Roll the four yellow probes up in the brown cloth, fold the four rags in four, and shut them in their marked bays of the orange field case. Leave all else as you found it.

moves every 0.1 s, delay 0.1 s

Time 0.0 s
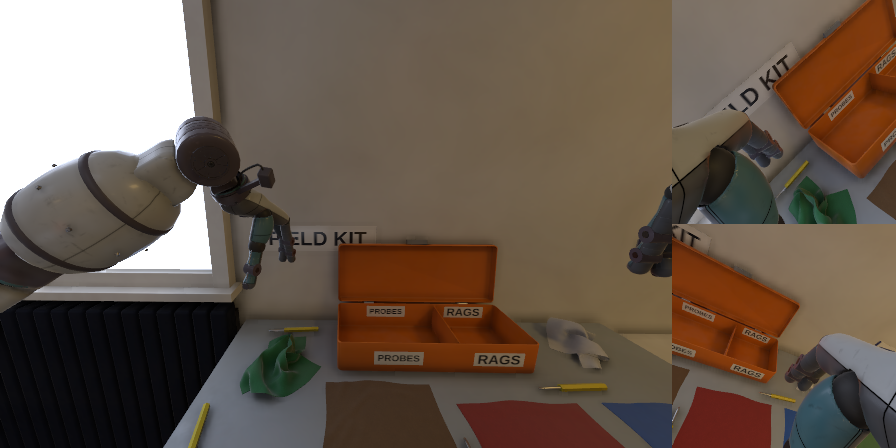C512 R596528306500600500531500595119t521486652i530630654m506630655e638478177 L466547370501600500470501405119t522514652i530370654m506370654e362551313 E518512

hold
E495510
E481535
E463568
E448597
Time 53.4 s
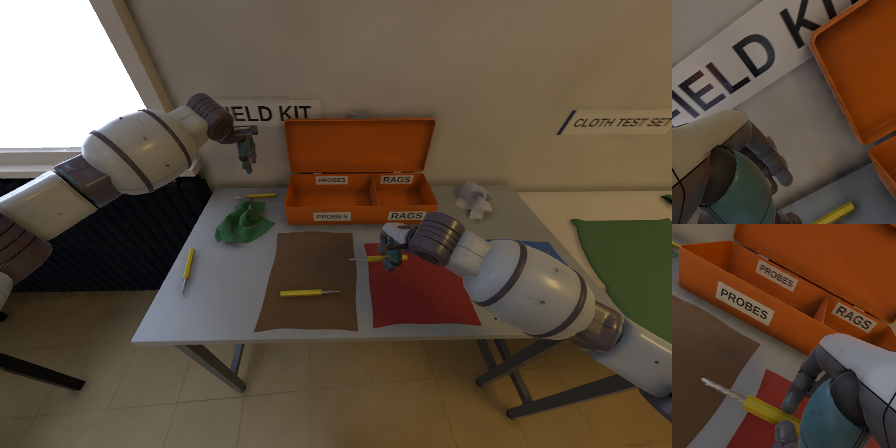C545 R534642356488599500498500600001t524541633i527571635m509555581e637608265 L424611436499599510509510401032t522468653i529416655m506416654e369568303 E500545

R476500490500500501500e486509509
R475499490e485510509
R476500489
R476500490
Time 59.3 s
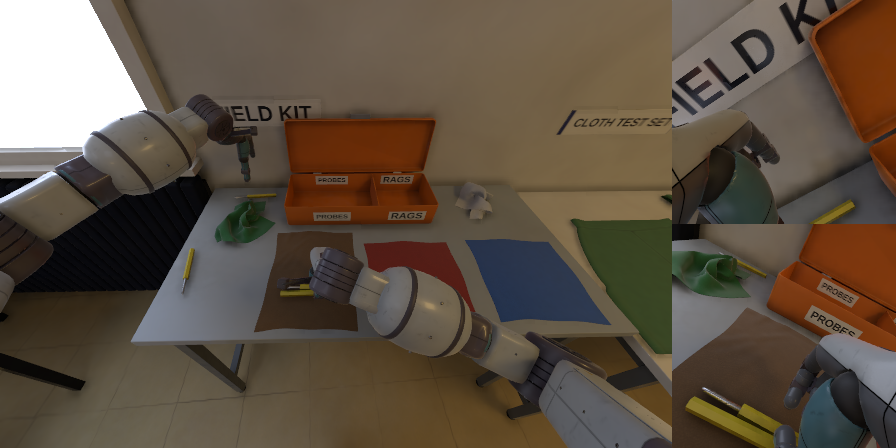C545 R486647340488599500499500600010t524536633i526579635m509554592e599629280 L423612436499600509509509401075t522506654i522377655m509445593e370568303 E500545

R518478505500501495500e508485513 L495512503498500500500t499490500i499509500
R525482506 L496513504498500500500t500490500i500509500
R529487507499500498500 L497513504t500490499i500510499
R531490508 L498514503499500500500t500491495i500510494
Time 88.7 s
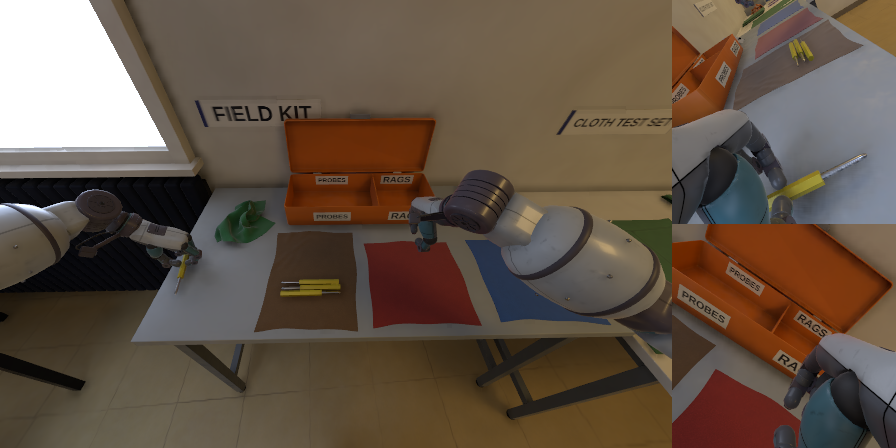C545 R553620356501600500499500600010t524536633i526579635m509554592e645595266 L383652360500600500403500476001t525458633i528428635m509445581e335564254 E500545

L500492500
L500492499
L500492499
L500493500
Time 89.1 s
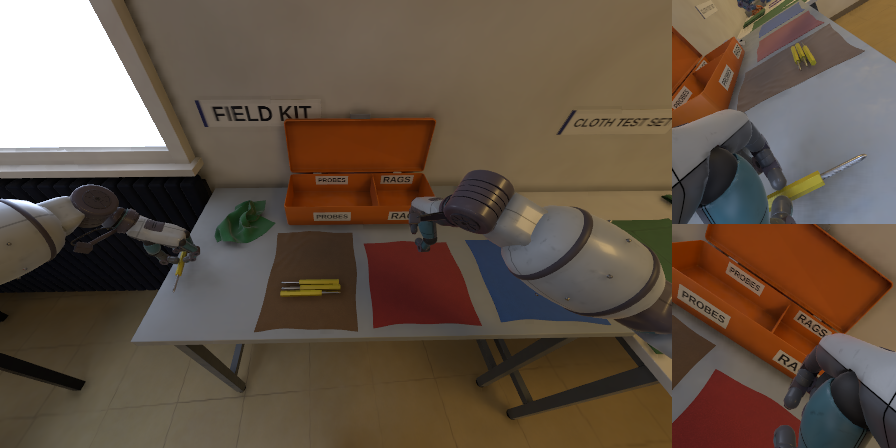C545 R553620356501600500499500600010t524536633i526579635m509554592e645595266 L383649360500600500403500477001t524458633i527428635m509445581e335563253 E500545

L500495500
hold
hold
hold
L503499500500499501500
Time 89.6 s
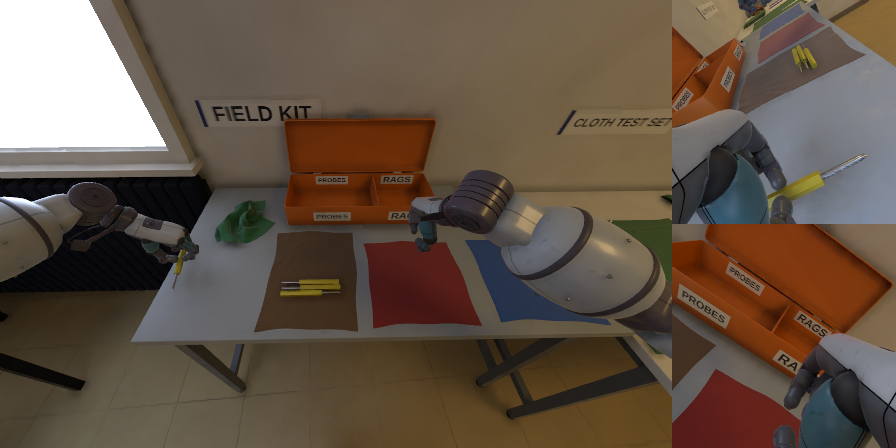C545 R553620356501600500499500600010t524536633i526579635m509554592e645595266 L383647359500600500403500476001t524458633i527428635m509445581e334562253 E500545

L507497499500498501500
L512494497500496500500
L515493495500494500500
L520491494501492500500
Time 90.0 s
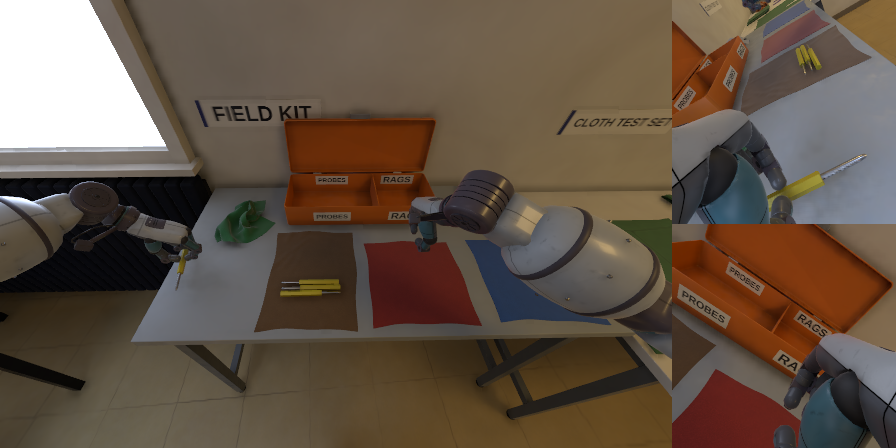C545 R553620356501600500499500600010t524536633i526579635m509554592e645595265 L386646359500600500404499473001t524458633i527428635m509445581e334561252 E500545

L523490493501491500500
L525490493500490499500
L526492493500490499500
L527495493500489500500
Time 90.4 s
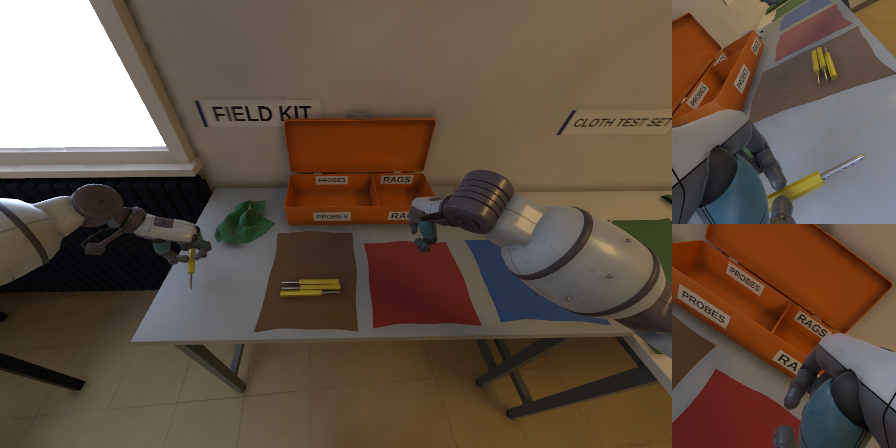C545 R553620356501600500499500600010t524536633i526579635m509554592e645595266 L396642356500600500408500460001t524458633i527428635m509445581e332559248 E500545

L527497493500489500500e498493496
L526498494500489500500
L526498494501489500500
L527500493500489500500
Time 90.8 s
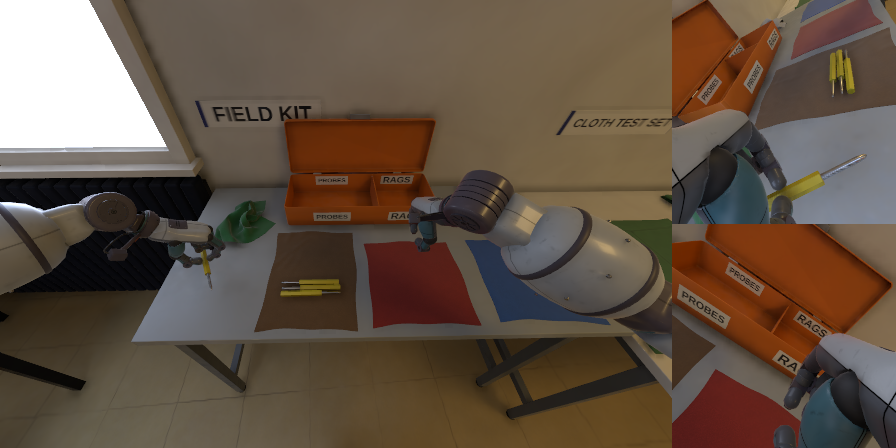C545 R553621357501600500499500600010t524536633i526579635m509554592e645595266 L407641354499600500416499446001t524458633i527428635m509445581e332557247 E500545

L527500493500489500500i501504498
L527500494501489500500
L527500494501489500500
L527499494501489499500
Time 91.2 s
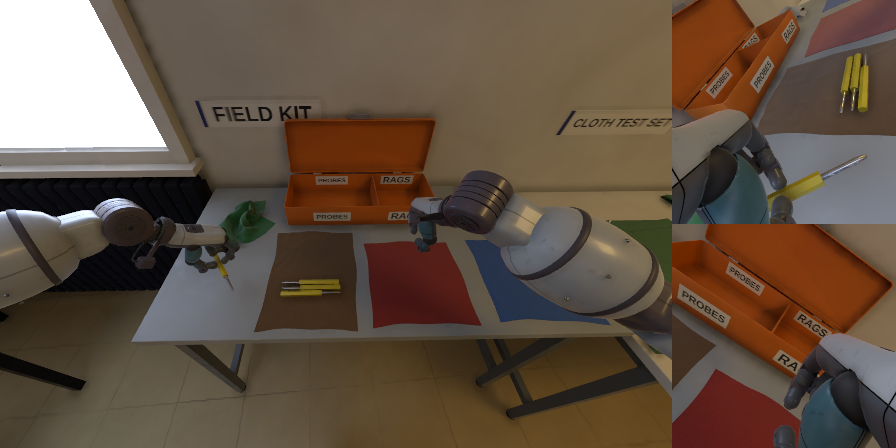C545 R553621357501600500499500600010t524536633i526579635m509554592e645596266 L418641351499600500425499434000t524458633i527429635m509445581e332558247 E500545

L527499494500489499500
L527500494500489500500
L527500494500489500500
L527500494500489500500e504507511
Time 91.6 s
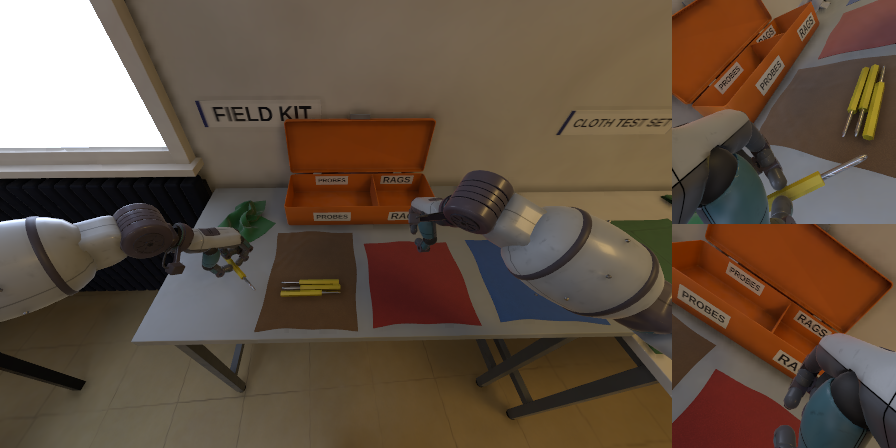C545 R553621357501600500499500600010t524536633i526579635m509554592e645596266 L430641349500600500438500421000t524458633i527429635m509445581e333562251 E500545

L527499494501489500500
L527499494501489501500
L527499494500489501500
L527500494500489500500
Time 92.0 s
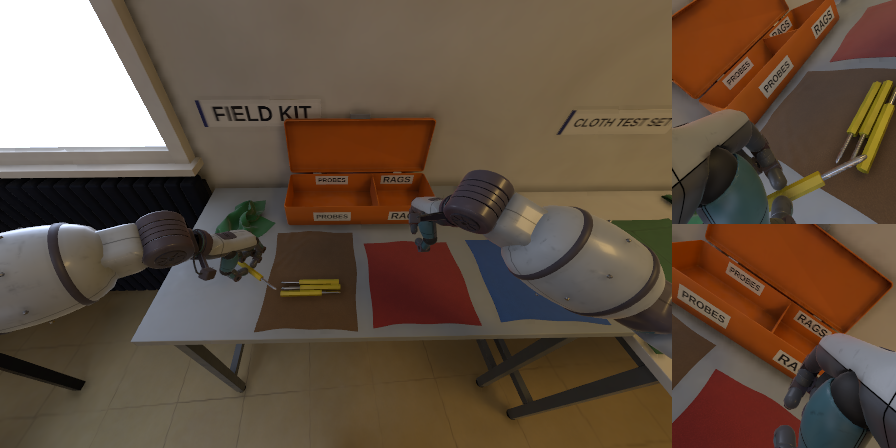C545 R553620356501600500499500600010t524536633i526579635m509554592e645595266 L440640346500600500449500414000t524458633i527429635m509445581e335564255 E500545

L527500494500489500500
L526500493500489500500
L527499494501489500500
L527499494501489500500
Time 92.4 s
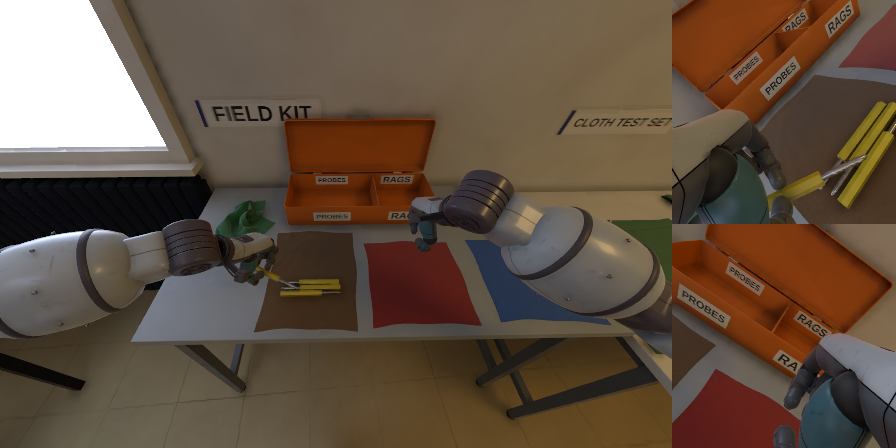C545 R553620356501600500499500600010t524536633i526579635m509554592e645595266 L451640344500600500464500407000t524458633i527429635m509445581e340571261 E500545

L527500494500489501500e519519524
L527500494500489501500e521519526
L527500494500489501500e523520526
L527500494500489501500
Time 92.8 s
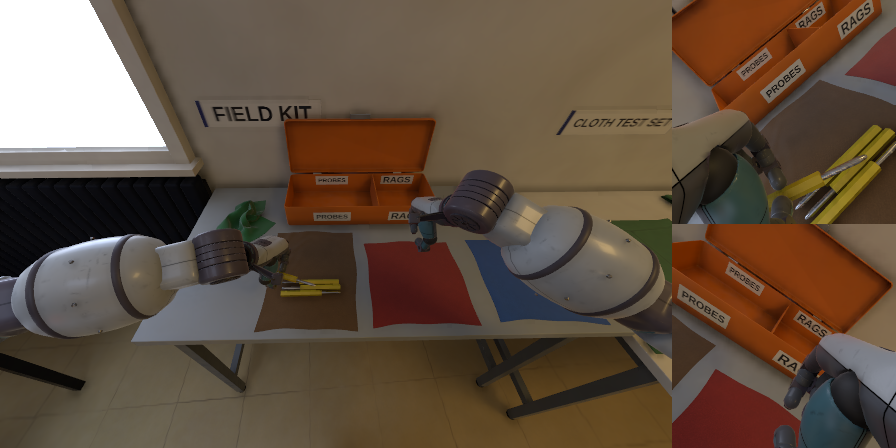C545 R553620356501600500499500600010t524536633i526579635m509554592e645595266 L462640341500600500479500402000t524458633i527429635m509445581e347579270 E500545

L527499494500489501500
L527502493500490500500
L526504494500490500500
L520508496500492501500
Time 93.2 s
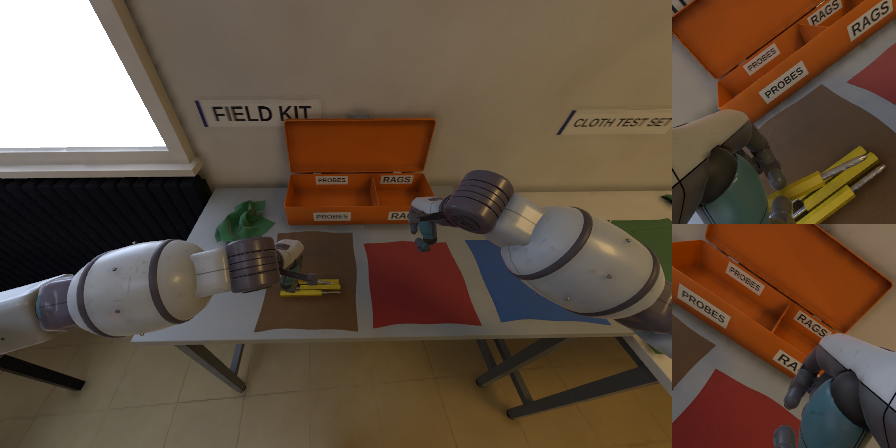C545 R553620356501600500499500600010t524536633i526579635m509554592e645595266 L473640339501600500494500400000t524458633i527429635m509445581e357589280 E500545

L514511497500495501500
L507512498500497501500e509507505
L502510499e503503502
hold
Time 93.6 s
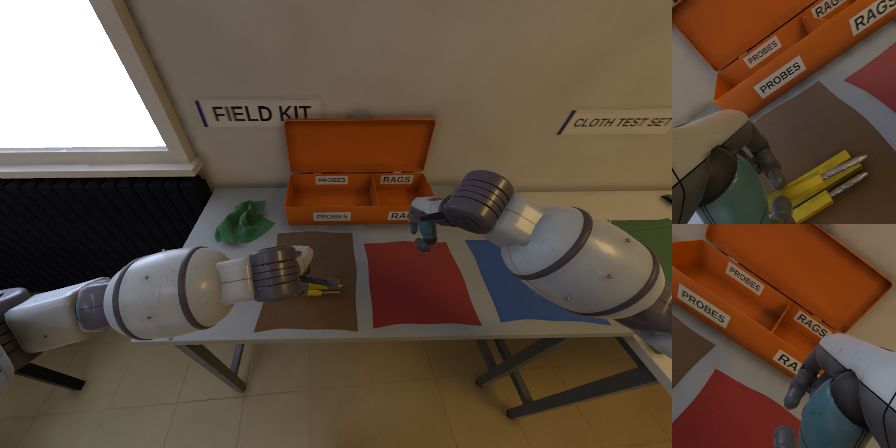C545 R553620356501600500499500600010t524536633i526579635m509554592e645596266 L478645338500600500502500400000t524458633i527429635m509445581e365596284 E500545

hold
hold
hold
L500504499500501496500
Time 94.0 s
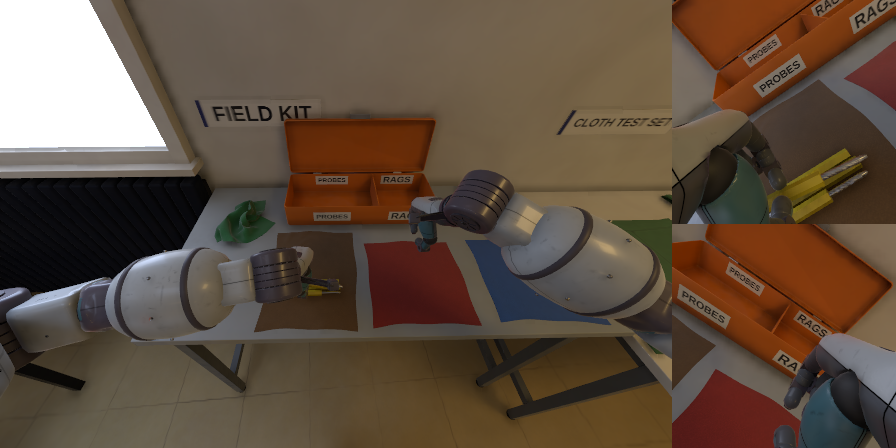C545 R553620356501600500499500600010t524536633i526579635m509554592e645595266 L478645338499600500502500400000t524458633i527429635m509445581e365595284 E500545

L500506499500501493500
L499508499500500491500
L499506499500500491500
L499505499500500494500
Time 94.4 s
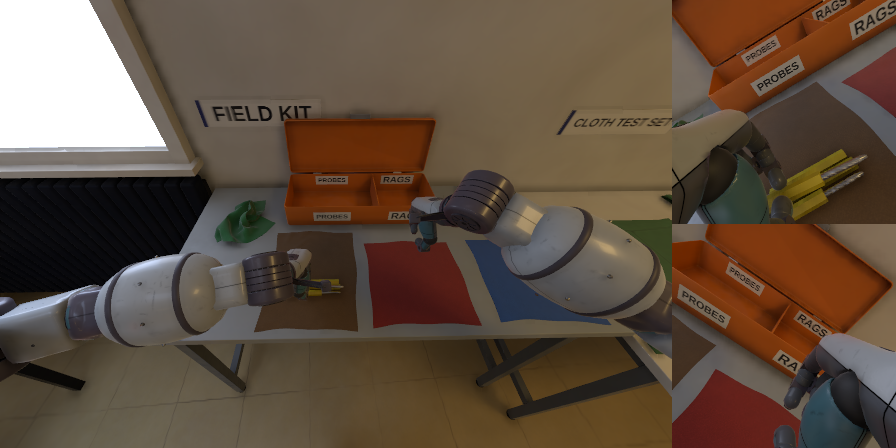C545 R553620356501600500499500600010t524536633i526579635m509554592e645595266 L478648337510599500501500400000t524458633i527429635m509445581e361596279 E500545

hold
hold
hold
hold
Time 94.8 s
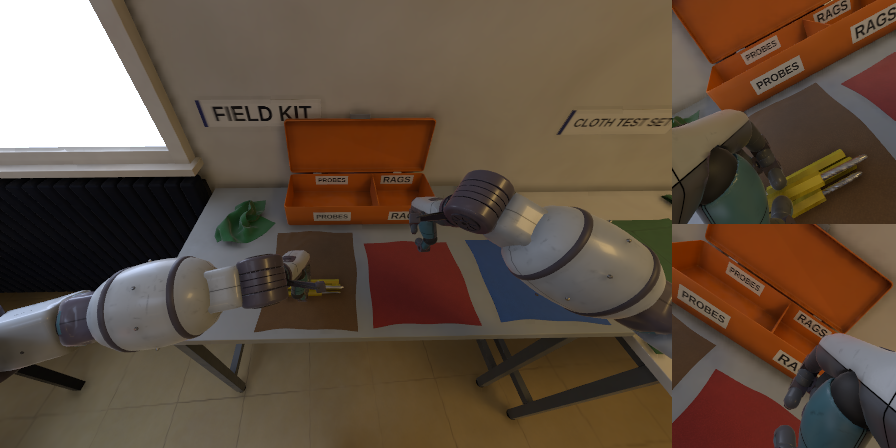C545 R553620356501600500499500600010t524536633i526579635m509554592e645595265 L478648337512599500501500400000t524458633i527429635m509445581e360596277 E500545

L500502500
L500503500
L500503500
L500502500
L500503500
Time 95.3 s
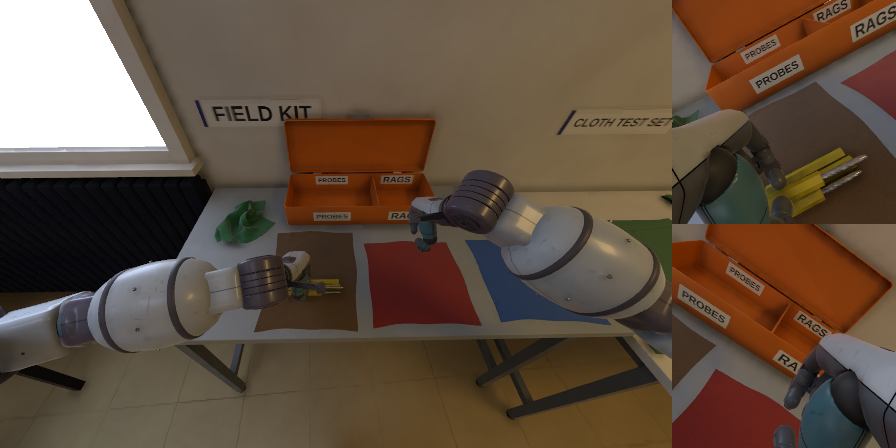C545 R553620356501600500499500600010t524536633i526579635m509554592e645595266 L478649337512599500501500400000t524458633i527429635m509445581e360596277 E500545

L500503500
L500503500
L500502500
hold
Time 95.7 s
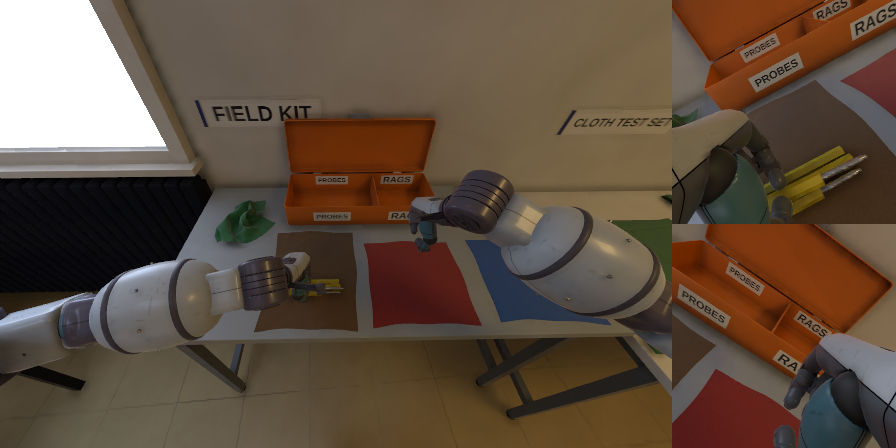C545 R553620356501600500499500600010t524536633i526579635m509554592e645595266 L478651337512599500501500400000t524458633i527429635m509445581e360597277 E500545

hold
hold
Lt500498500i500502499
Lt500499500i500501500
Lt500501500i500499500
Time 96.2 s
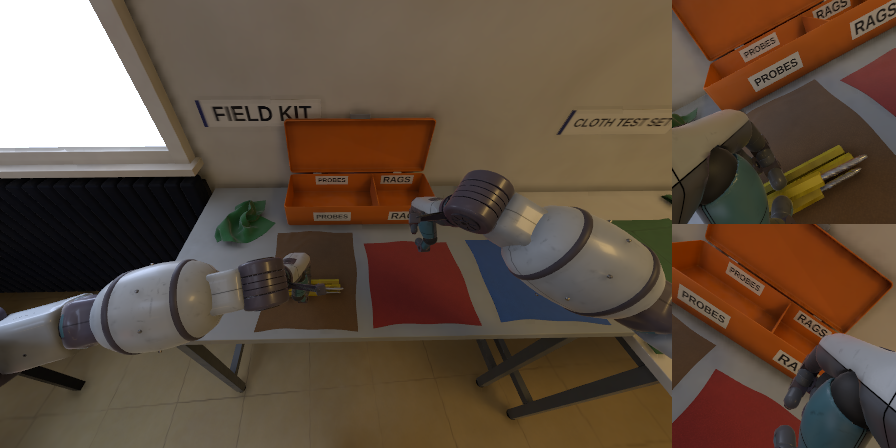C545 R553620356501600500499500600010t524536633i526579635m509554592e645595266 L478651337512599500501500400000t524458633i527429635m509445581e360597277 E500545

hold
Lt500502500i500498500
Lt500502500i500498500
Lt500505500i499494500m500500501
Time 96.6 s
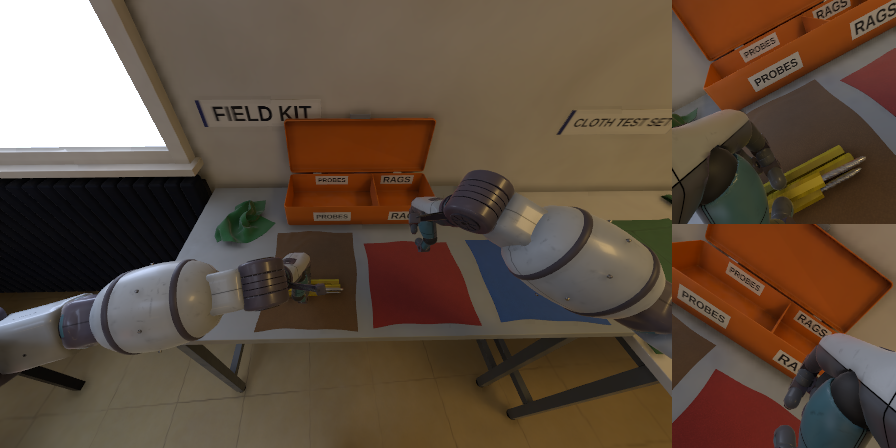C545 R553620356501600500499500600010t524536633i526579635m509554592e645595266 L478651337512599500501500400003t524459633i527427636m509445581e360597277 E500545

Li499494500m500501506
Lt500502500m500500507
Lm500500508
Lm500500506
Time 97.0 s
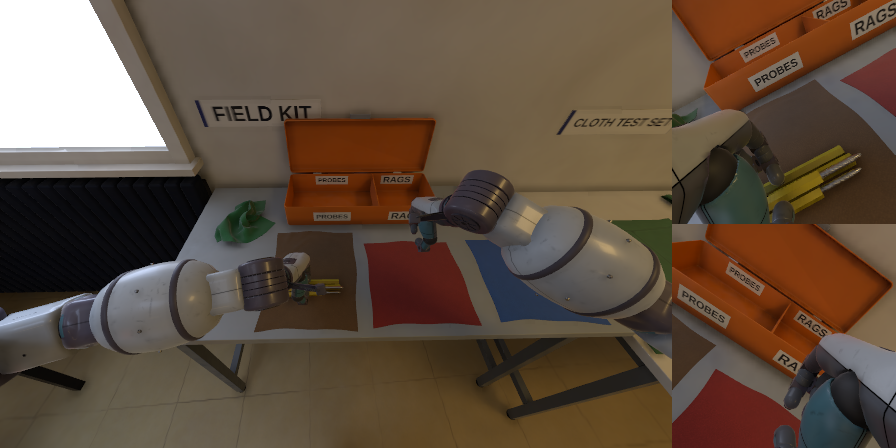C545 R553620356501600500499500600010t524536633i526579635m509554592e645595266 L478651337512599500501500400009t524463633i526421636m509446586e360597277 E500545

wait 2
Lm500500501
hold
R500500499500499500500 L501498500500499501500
R499501498500498500500 L501493500500500502500
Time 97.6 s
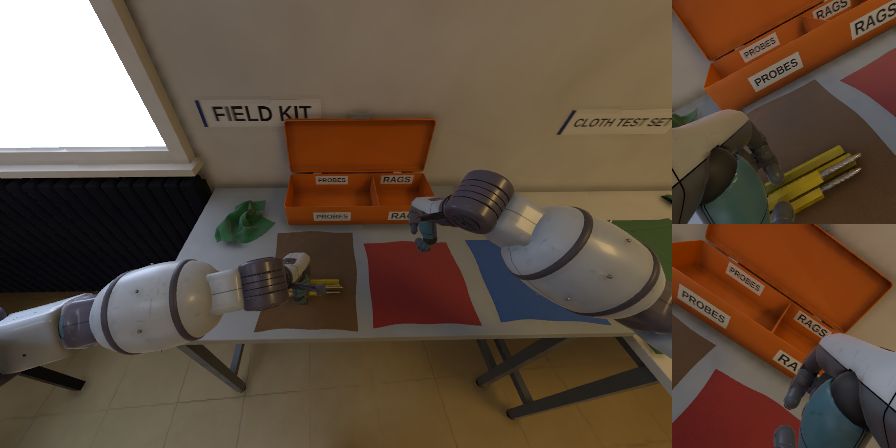C545 R553620356501600500499500600010t524536633i526579635m509554592e645595266 L478651337512599500501500400009t524463633i526420636m509446593e360597277 E500545

R498502497500495500500 L501485500500500504500
R496503495500492500500 L500477500500501507500e507491517
R495504493500490500500 L495474501500504508500e502484516
R494505492500488501500 L486474503500509507500e489476505
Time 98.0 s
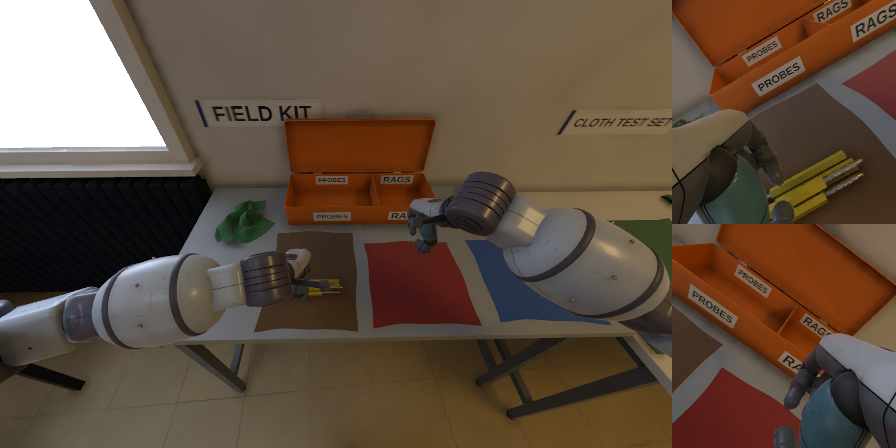C545 R552621355501600500492500600010t524536633i526579635m509554592e646595264 L478645337507600500501500400009t524463633i526420636m509446593e362596280 E500545

R493505491500487501500 L477480503500513504500e476471490
R492504491500486501500 L472485504500516502500
R493505491500486500500 L471490504500517500500
R494505491500486500500 L471490505499517499500
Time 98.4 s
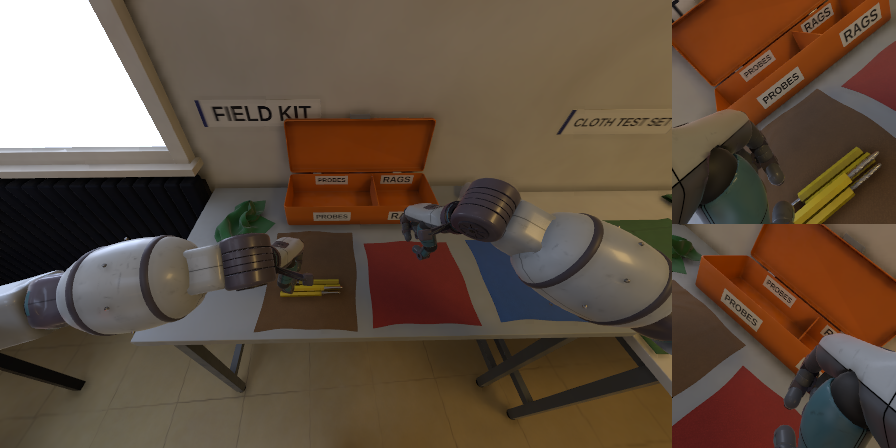C545 R549623352501600500475500597010t524536633i526579635m509554592e649593261 L470637339500600501485500401009t524463633i526420636m509446593e354585278 E500545

R493506491500486501500 L471491505499517499500
R493506491500486501500 L470491505500516499500
R494506491500487501500 L470491505500516499500
R494505491500487500500 L470491505500517499500
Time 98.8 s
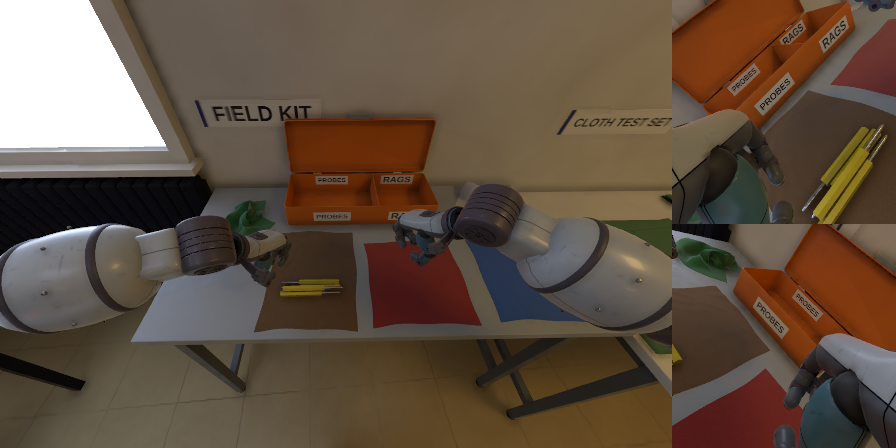C545 R546625348501600500456500590010t524536633i526579635m509554592e651591259 L458633341500600500462500408009t524463633i526420636m509446593e343573267 E500545

R494505492499487500500 L472491505499516499500
R494504493499488501500 L475492504499514499500
R495503495500491501500 L481494504500511499500e491482486
R497503496500494500500 L487496503500507500500
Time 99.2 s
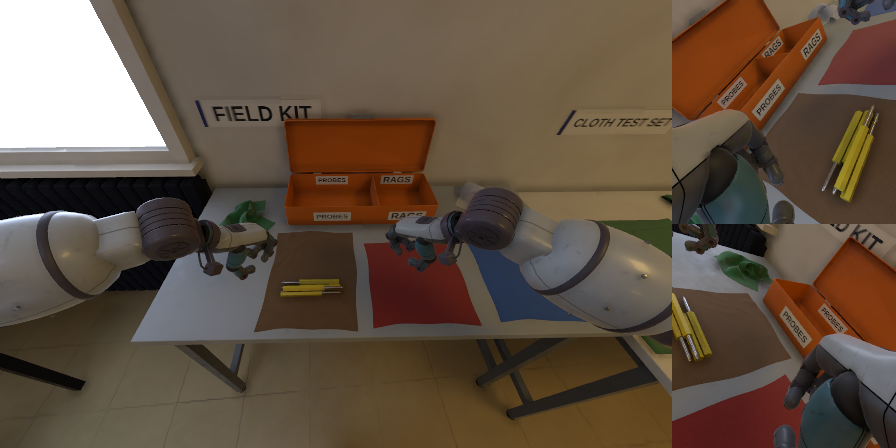C545 R544627345500600500440500580010t524536633i526579635m509554592e652590258 L447629342500600500442500418009t524463633i526420636m509446593e336564257 E500545

R499502498500496500500 L492497501500504500500
hold
R500500500 L499500501
hold
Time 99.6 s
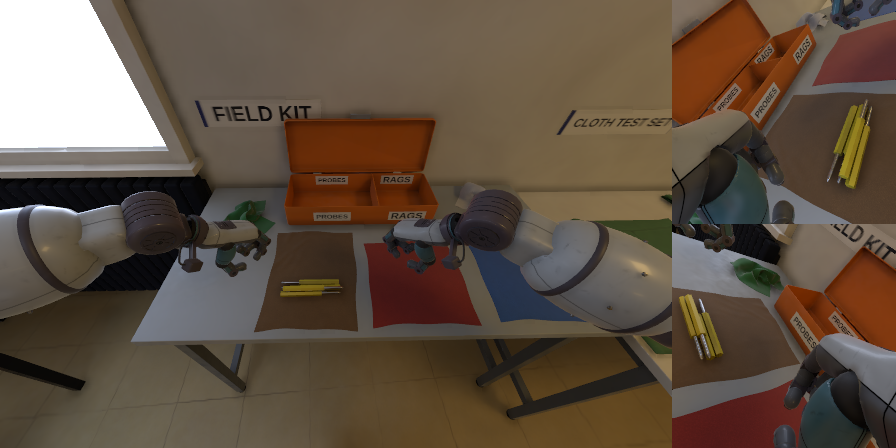C545 R543628344500600500435500576010t524536633i526579635m509554592e653590257 L443628343500600501436501423009t524463633i526420636m509446593e335560255 E500545

hold
B496502500
B485508501
B471516501
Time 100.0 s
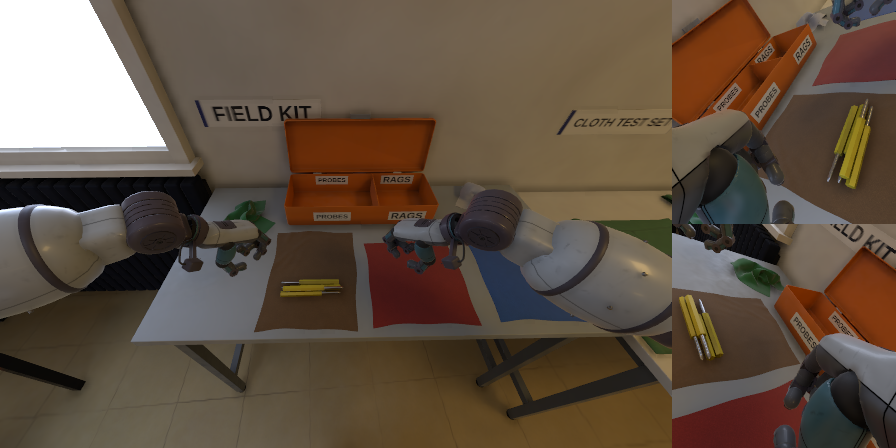C546 R543628343500600500435500576010t524536633i526579635m509554592e651589255 L443628343500600500437500423009t524463633i526420636m509446593e334560253 E500545

B459522502
B454525502
B458523502
B470517501
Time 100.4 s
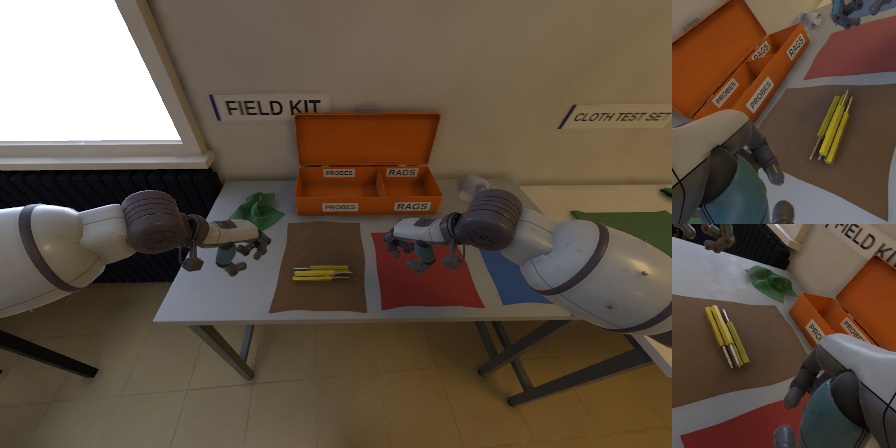C545 R543628344500600500435500576010t524536633i526579635m509554592e653590258 L443628343500600500437500423009t524463633i526420636m509446593e335560255 E500545

B486508500
hold
hold
hold
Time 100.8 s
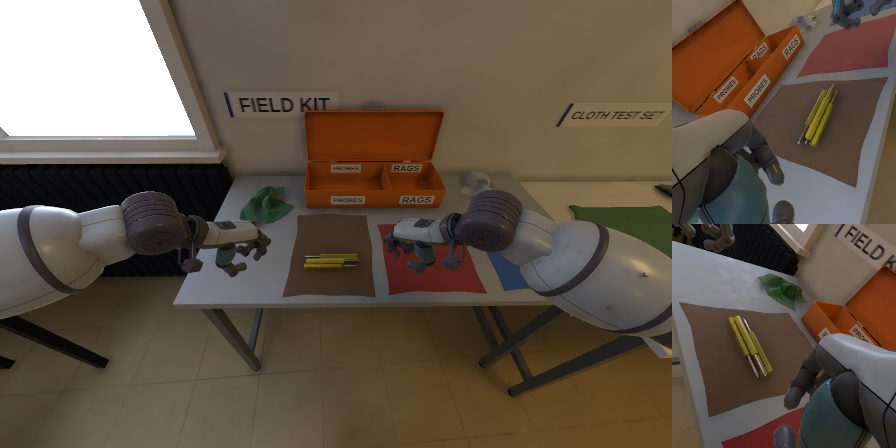C545 R543628344501600501435500576010t524536633i526579635m509554592e653590258 L443628343500600501437501423009t524463633i526420636m509446593e335560255 E500545

hold
hold
hold
hold
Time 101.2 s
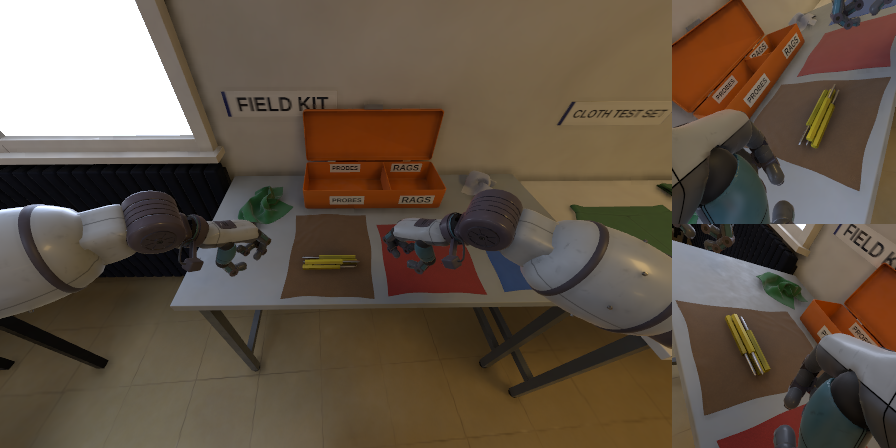C545 R543628344500600500435500576010t524536633i526579635m509554592e653590258 L443628343500600501437501423009t524463633i526420636m509446593e335560255 E500545

hold
hold
hold
Lt500501501i500499502m500500501
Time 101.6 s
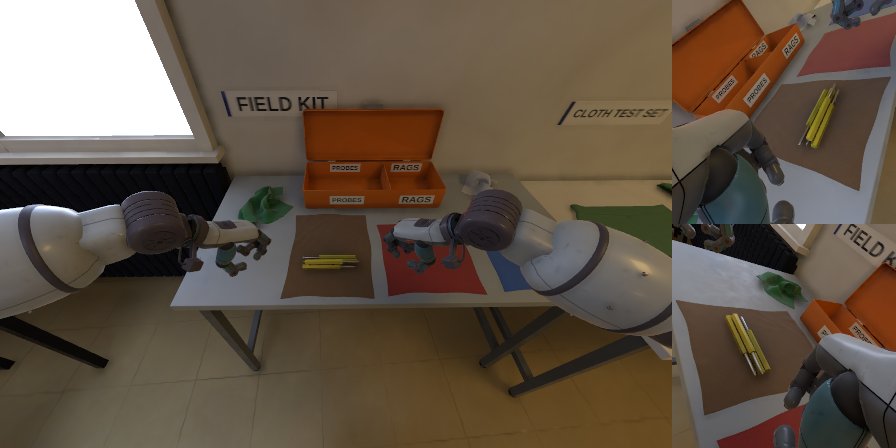C545 R543628344500600500435500576010t524536633i526579635m509554592e652590257 L443628343500600500437500423009t524463633i526420636m509446593e334560255 E500545

Lt500508509i499490511m499499512
Lt500521518i500472519m498490535
Lt502540518i502461515m497458555
Lt498539509i505468506m498435545
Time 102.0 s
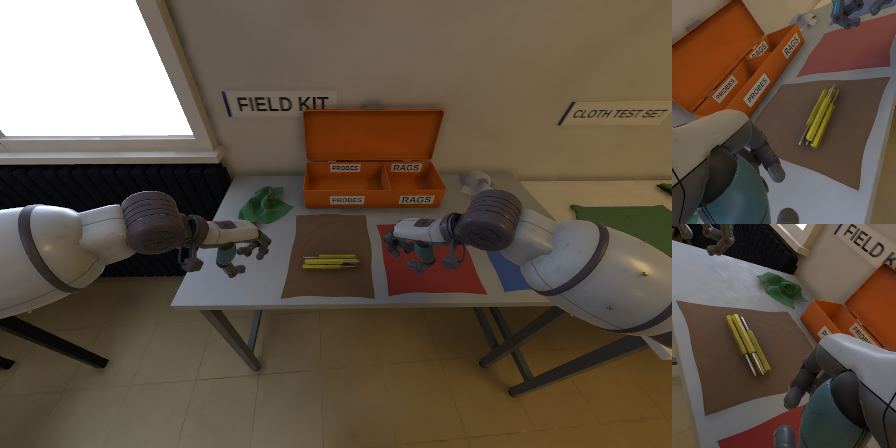C545 R543628344500600500435500576010t524536633i526579635m509554592e652590257 L443628343500600501437500423038t524479649i525398653m507441620e335560255 E500545

Lt497527499i504480498m499444521
Lm500469503
Lm500484500
hold
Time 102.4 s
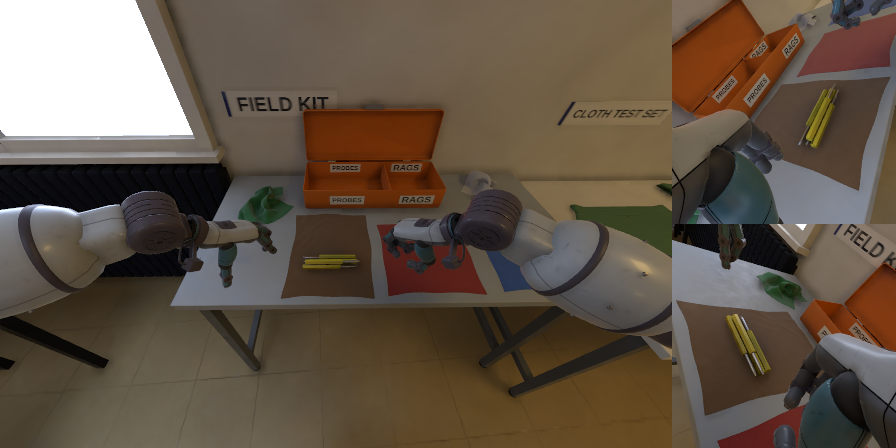C545 R543628344500600500435500576010t524536633i526579635m509554592e652590257 L443628343500600501437501423118t522513652i530373654m505377654e335560255 E500545

hold
Rt500497506i499506507m500500506
Rt500484516i499521517m499504525
Rt502465520i500538518m497529550
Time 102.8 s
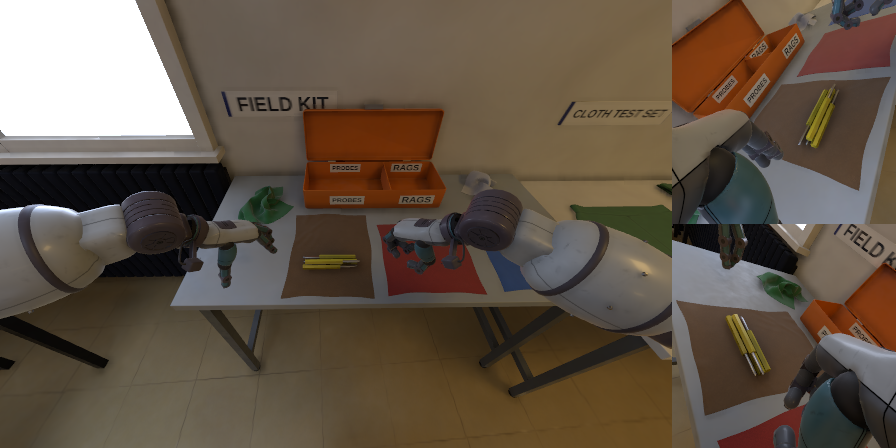C545 R543628344500600500435500576011t524536634i526581638m509554594e652590257 L443628343500600501437501423119t522514652i530372654m505370655e335560255 E500545

Rt501461513i503537510m497566552
Rt499469503i505526500m499562532
Rt496484498m500542509
Rt497493498m500519500
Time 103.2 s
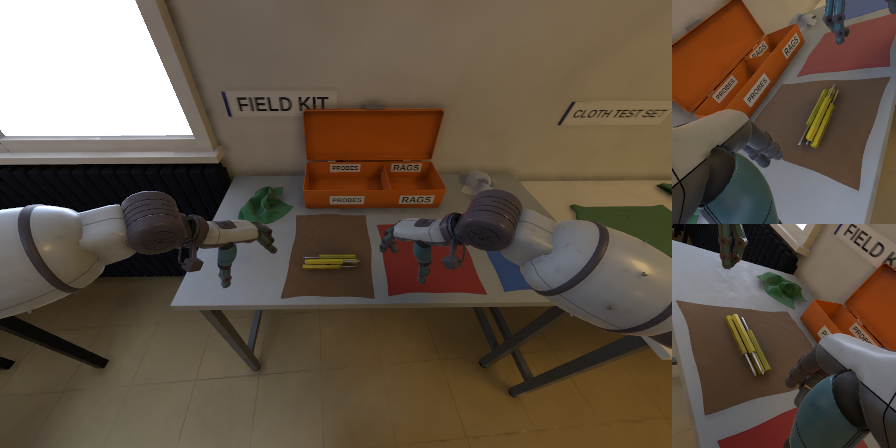C545 R543628344500600500435500576105t525493654i528626654m505611655e652590257 L443628343500600501437501423119t522514652i530372654m505370655e335560255 E500545

hold
hold
R499501500t499501500i501499500m500500499 L501501500t500499501i500499500m500501500
R497502499t499506502i500496502m500498500 L503502500t500496501i500502500m500504500
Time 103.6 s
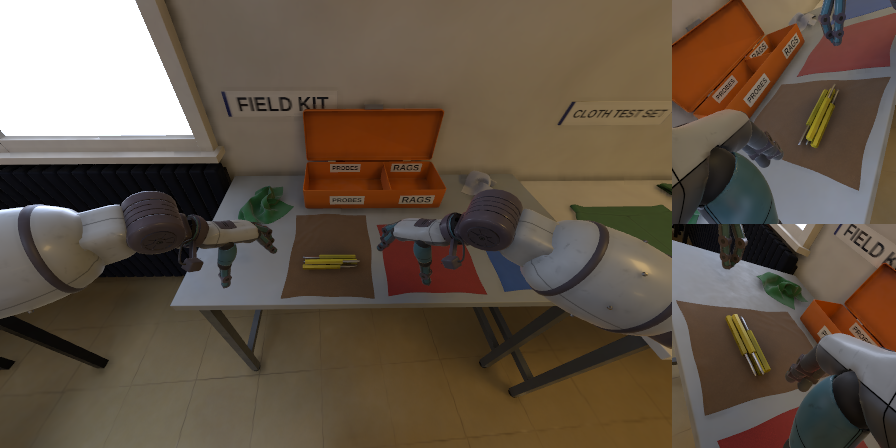C545 R543628344500600500435500576119t522486652i529630653m506630655e652590257 L443628343500600501437501423119t522514652i530372654m505370655e335560255 E500545

R495503499500501500500t500501500i500497501m500499500 L505503499
R493504499t500502501i500496501m500496500 L507504499500499500500t500499500m500501500
R491506498t500504500i500496500m500495500 L508506499t499497501i500503500m500502500
R490507498500501500500t500506500i500497499m500495500 L510507499t499495501i500505500m500505500
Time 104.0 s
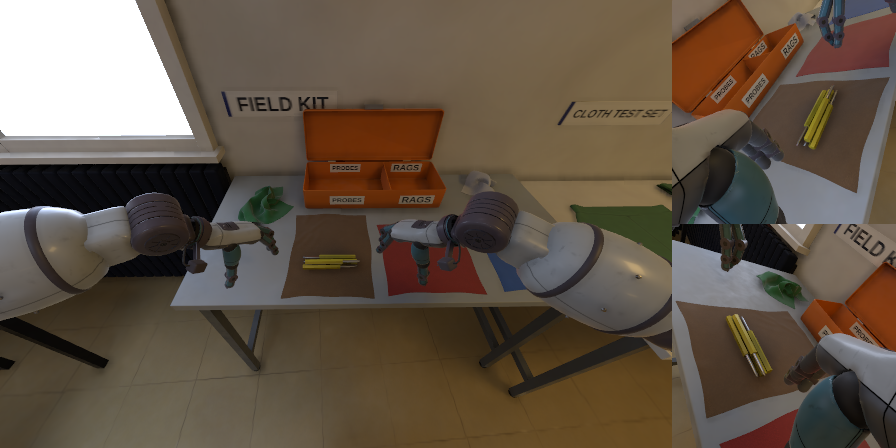C545 R541629343500600500436500577114t521490653i530622656m506626654e651592258 L445630343500600500437500422116t522511652i529375654m505374655e336562257 E500545

R490507498t500506500i500497498m500495500 L510507498501499500500i500506500
R489506498501501501500t500505500i500496498m500495500 L510506498t500495500i500505500m500505500
R489506498501501501500t500506500i500499499m500495500 L510506498500499499500t500493500i500506500m500505500
R489507498t500506500i500497500m500494500 L511506498500499499500t500494499i500505500m500506500
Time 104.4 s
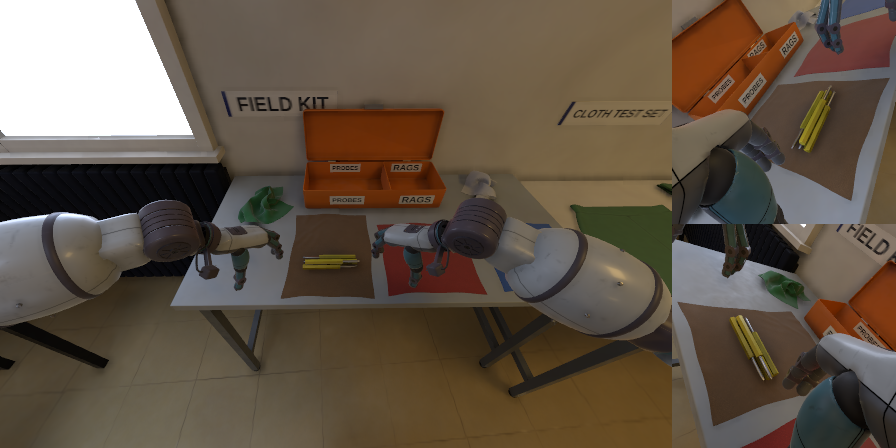C545 R537632343500600501437499578101t522497653i529617655m506621654e649595259 L449632342500600501438501421104t521505654i529382654m506379655e337564258 E500545

R490507498500501500500t500506500i500494500m500495500 L510507499t500494499i500505500m500505500
R490507498500502500500t500506500i500493500m500494500 L510508499500499500500t500492499i501506500m500506500
R489507498t500506500i500495500m500495500 L510507498t500496500i501506500m500507500
R489507498t500505500i500494500m500494500 L511507498501499500500t500496500i500506500
